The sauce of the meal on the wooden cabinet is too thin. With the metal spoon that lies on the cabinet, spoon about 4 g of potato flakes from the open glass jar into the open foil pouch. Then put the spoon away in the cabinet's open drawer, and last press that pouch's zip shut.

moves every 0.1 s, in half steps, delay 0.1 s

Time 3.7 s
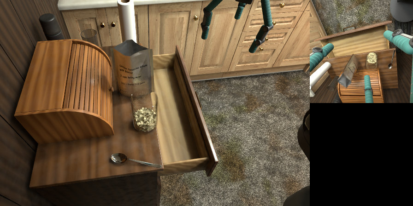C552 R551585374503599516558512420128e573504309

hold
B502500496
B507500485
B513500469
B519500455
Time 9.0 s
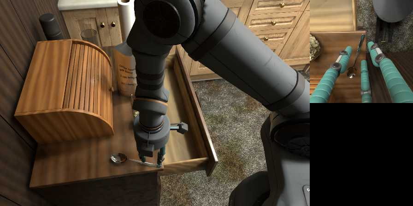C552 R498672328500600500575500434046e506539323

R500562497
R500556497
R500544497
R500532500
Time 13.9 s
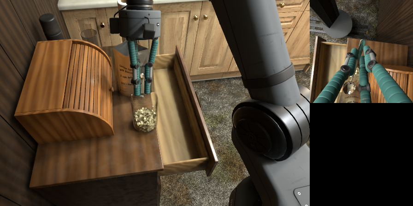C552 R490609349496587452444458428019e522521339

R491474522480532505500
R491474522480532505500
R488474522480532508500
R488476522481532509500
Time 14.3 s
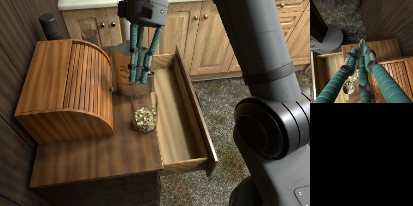C552 R488603354481579442430447451019e526526346

R491478522481532509500
R491480522481532512500
R489484524483532514500
R491486522483532514500
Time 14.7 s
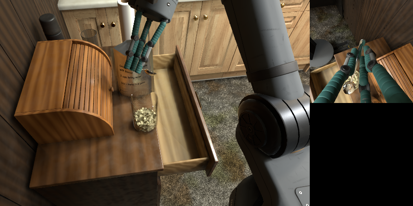C552 R486598359460568438426436478019e532529352

R489488521483532514500
R489492521482530516500
R491498522484530518500
R491502522485530519500
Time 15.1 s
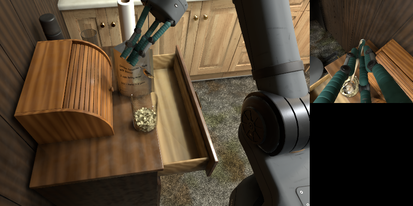C552 R483595364439554442432427504019e539531355

R494510520487530518500
R494518517488528519500
R494530514488526522500
R495540513489524521500
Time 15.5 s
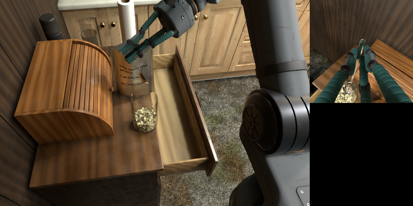C552 R481598369418534454450418529019e547535359

R497538508492518515500
R497530503495510510500
R499516501
hold
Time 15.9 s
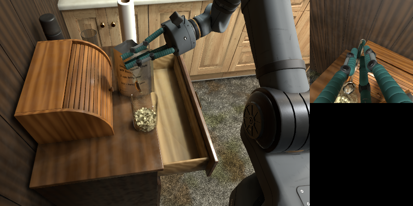C552 R481606370410522462463415538019e549542363

R501500499499500499500
hold
R500502500
R503514500500500503500
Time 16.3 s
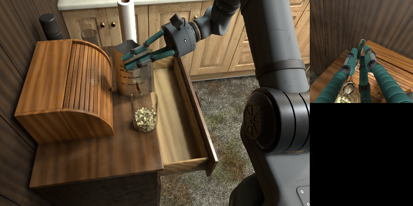C552 R481606370410523462463416539019e549542363

R506532500498500507500
R513558502495500510500
R516582502495500510500
R513592502497502508500
